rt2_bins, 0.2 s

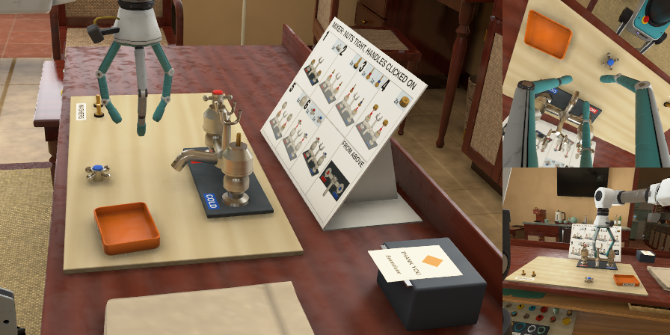R 493 -280 147, 0 0 -100, 7 100 0, 65, tips 0 -39 200, 34 19 199, -34 19 200. Base. Camera 298 -1375 626, 31 83 -45, 94 -33 6

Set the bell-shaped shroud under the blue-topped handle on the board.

0 157 109 144 128 129 111 160 128 128 128 128 128 128 128 128 128 128 128 128
